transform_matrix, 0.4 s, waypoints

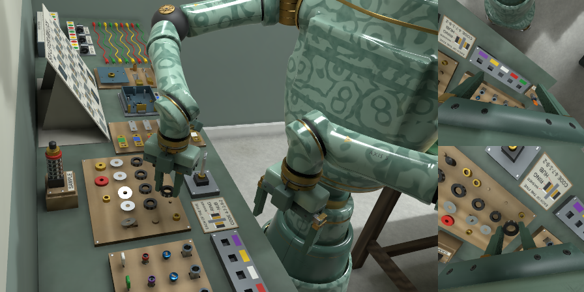R 465 -177 81, 1 -1 -100, -47 88 -1, 32. L 407 92 145, 0 0 -100, 1 100 0, 110. Base. Camera 935 341 688, -64 -53 -56, -71 69 15
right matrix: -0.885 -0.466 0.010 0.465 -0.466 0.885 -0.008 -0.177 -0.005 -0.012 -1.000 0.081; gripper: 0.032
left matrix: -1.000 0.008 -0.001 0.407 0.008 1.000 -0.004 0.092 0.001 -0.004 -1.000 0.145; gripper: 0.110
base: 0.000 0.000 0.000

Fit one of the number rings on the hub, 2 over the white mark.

right matrix: -0.992 0.129 0.000 0.398 0.129 0.992 -0.009 -0.193 -0.001 -0.009 -1.000 0.119; gripper: 0.022
left matrix: -1.000 0.008 0.000 0.407 0.008 1.000 -0.003 0.091 0.000 -0.003 -1.000 0.145
